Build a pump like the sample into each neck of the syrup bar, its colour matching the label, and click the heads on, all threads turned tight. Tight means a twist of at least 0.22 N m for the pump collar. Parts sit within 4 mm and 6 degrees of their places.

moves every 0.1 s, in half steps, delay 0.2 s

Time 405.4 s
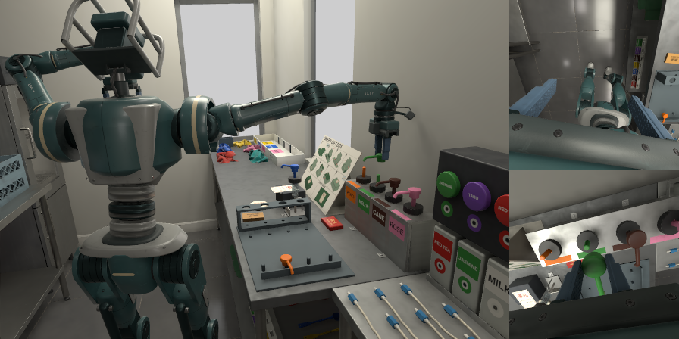C516 R605572525500600500518500402034e539516490 L376527566499600500600501490110e306484543

R498540518
R497538514
R498532507
R501522502
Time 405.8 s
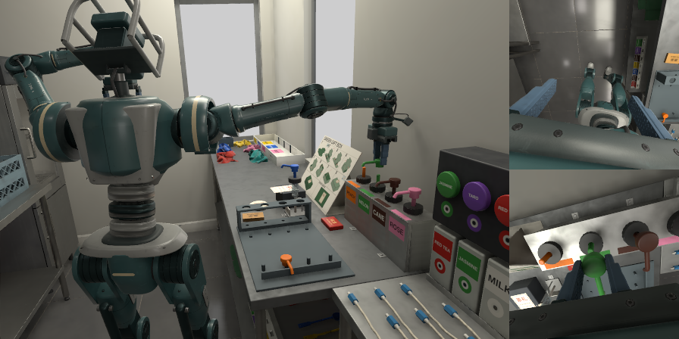C516 R605578528500600500518500402033e539519492 L376527566499600500600501490110e306484543

R501510502
hold
hold
hold
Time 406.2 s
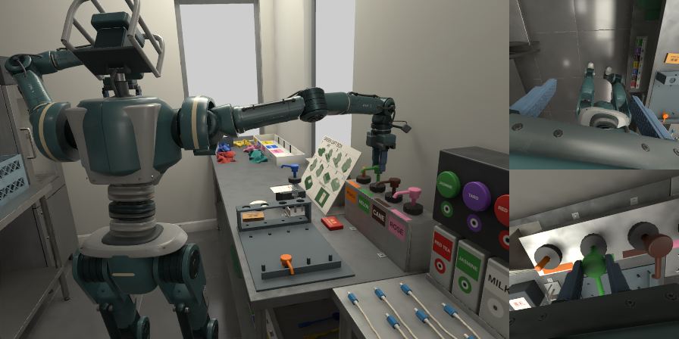C516 R605584529500600500518500402033e540521493 L376527566499600500600501490110e306484543

R502502499
R502506499
R502508499
R502510499
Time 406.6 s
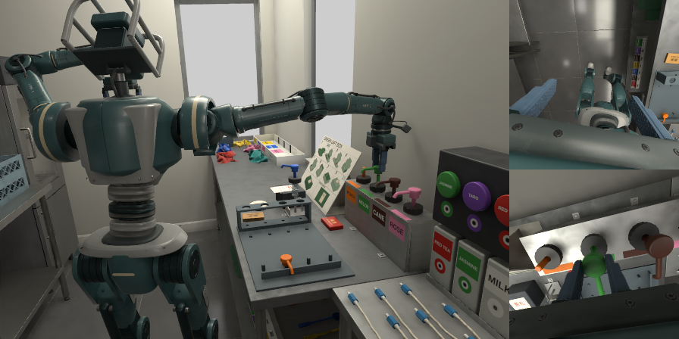C516 R605584529500600500518500402033e540521493 L376527566499600500600501490110e306484543

R500512500
R500510500
R500506500
hold
